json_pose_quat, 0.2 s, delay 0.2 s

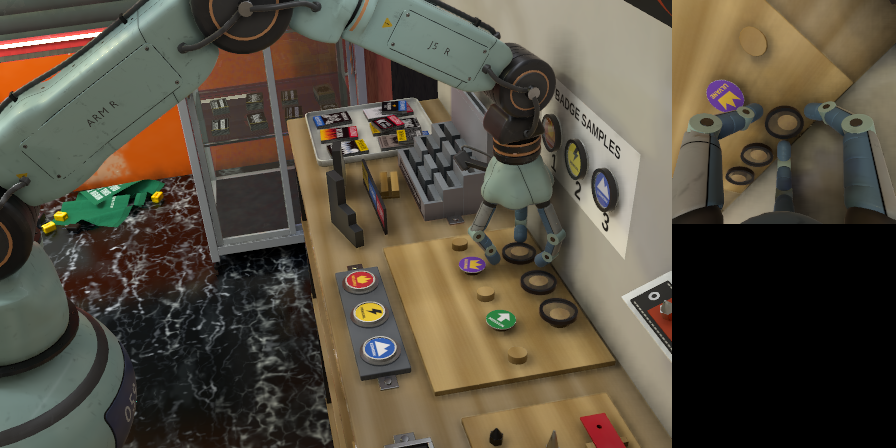R 619 68 30, 6 0 -100, 99 12 6, 54, tips 0 -35 146, 30 17 147, -30 18 146. Base. Camera 315 -736 629, 6 84 -54, 99 -12 -9
{"arm": {"position": [0.619, 0.068, 0.030], "rotation": [0.023, 0.665, 0.747, 0.021], "gripper": 0.054, "thumb": [0.000, -0.035, 0.146], "index": [0.030, 0.017, 0.147], "middle": [-0.030, 0.018, 0.146]}, "base": [0.000, 0.000, 0.000]}

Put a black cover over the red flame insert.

{"arm": {"position": [0.620, 0.068, 0.030], "rotation": [0.023, 0.665, 0.747, 0.022], "gripper": 0.044, "thumb": [0.000, -0.031, 0.146], "index": [0.025, 0.015, 0.147], "middle": [-0.026, 0.016, 0.146]}}
